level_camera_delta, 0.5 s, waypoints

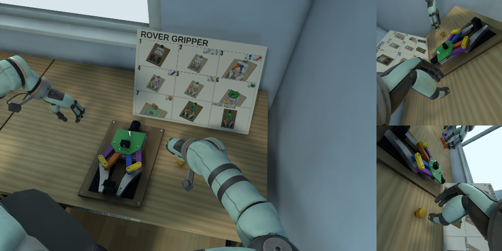R 0 703 452, 12 95 29, -77 -10 63, 28, tips 13 19 104, 18 60 105, 4 60 105. L -339 679 561, 0 100 0, -100 0 -7, 24, tips 12 -21 104, 18 -58 105, 3 -57 105. Base. Camera 785, 3 78 63, 100 -4 0

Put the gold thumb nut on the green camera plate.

R501512505489500504512t500493500i500506500m500506500 L500500500500500500501t500500500i500500500m500500500 B500500500
